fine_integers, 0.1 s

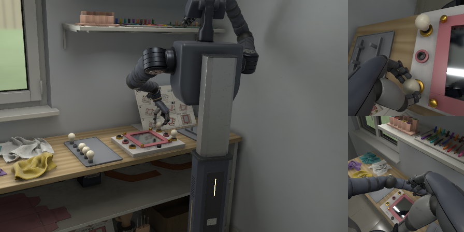R 288 -29 1459, -33 38 -87, 76 65 0, 96, tips 15 -12 123, 21 106 124, 4 106 125, -13 107 122, -28 104 102. L 572 51 847, 13 20 -97, 53 82 24, 32, tips 27 -25 124, 24 -72 126, 5 -71 126, -10 -41 58, -22 -41 53. Base. Camera -1414 618 1503, 91 -30 -28, -30 -95 5
28845,-2887,145851,-11053,-24103,-2939,9600,1495,-1205,12306,2111,10566,12424,395,10633,12532,-1254,10670,12162,-2815,10437,10222,57172,5142,84722,8627,29272,3515,3174,2702,-2462,12408,2443,-7161,12552,463,-7112,12570,-990,-4116,5841,-2192,-4059,5308,0,0,0

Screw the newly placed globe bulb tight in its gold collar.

28797,-2849,145869,-11057,-24110,-2938,9600,1492,-1200,12307,2112,10562,12425,393,10631,12533,-1256,10666,12164,-2816,10434,10224,57038,6775,88454,7717,29609,3637,4260,2347,-1697,12410,2381,-7699,12543,515,-7678,12561,-990,-4016,6090,-2192,-4009,5457,0,0,0
